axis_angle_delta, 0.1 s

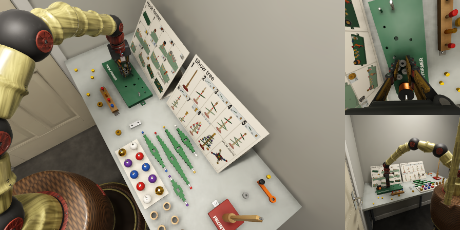R 643 387 55, 0 0 -100, -94 34 0, 21. Base. Camera 350 -272 877, 32 33 -89, 73 -69 1

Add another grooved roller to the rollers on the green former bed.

position: -0.1 0.0 0.0; gripper: 0.0
base: 0.0 0.0 0.0
